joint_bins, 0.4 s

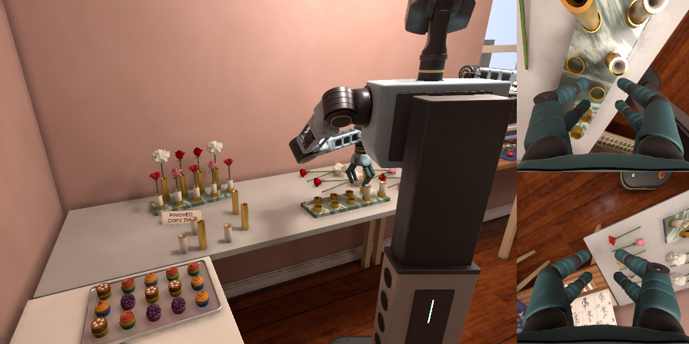R joints 107 65 -102 87 -83 94 112, 502 -390 1135, 0 0 -100, 0 100 0, 32, tips 19 -24 131, 19 24 131, -19 24 131, -19 -24 131. L joints 45 21 -66 97 -132 96 -69, 427 43 917, 2 -2 -100, -67 -74 0, 37, tips 18 27 131, 19 -27 131, -19 -27 131, -19 27 131. Torso joints 808. Base. Camera -831 439 1442, 93 4 -35, 3 -100 -3

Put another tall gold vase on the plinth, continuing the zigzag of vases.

128 128 128 127 128 128 127 73 128 128 128 128 128 128 128 128 128 128 128 128 108 191 142 173 142 117 110 85 128 128 128 128 128 128 128 128 128 128 128 128 128 128 128 128
